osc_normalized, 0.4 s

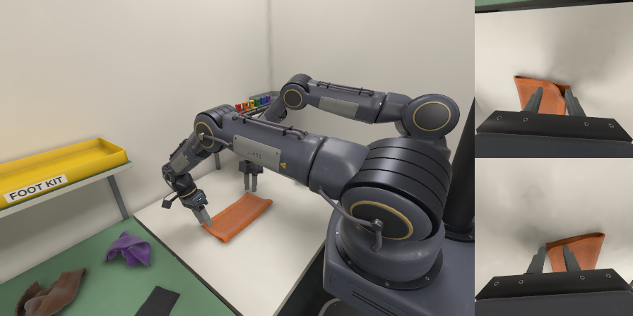R 592 -100 37, -13 27 -95, -98 8 16, 35. L 589 171 38, -29 -15 -95, 96 -7 -28, 44. Base. Camera 37 527 563, 64 -65 -41, -74 -67 -9

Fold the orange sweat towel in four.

[0.014, 0.001, 0.011, -0.012, -0.051, 0.007, 0.19, 0.049, 0.000, 0.053, 0.016, -0.104, 0.000, 0.19, 0.000, 0.000, 0.000]
